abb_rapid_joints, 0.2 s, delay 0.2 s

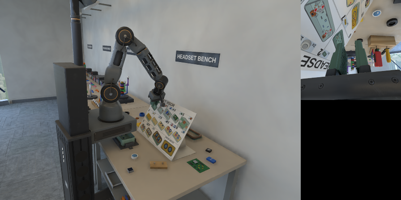R joints 26 7 137 41 49 40, 361 -44 240, 14 48 -87, -99 13 -9, 18. Torso joints 585. Base. Camera -395 -915 610, 61 74 -29, 78 -63 5
MoveAbsJ [26.2,7.5,136.6,40.5,49.3,39.5], vmax, fine, tool0;
g_MoveTo 18.3;
Set_torso [585.4];
Set_base [0.0,0.0,0.0];

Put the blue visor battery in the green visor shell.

MoveAbsJ [26.2,7.5,136.5,40.5,49.2,39.5], vmax, fine, tool0;
Set_base [20.3,0.0,0.0];
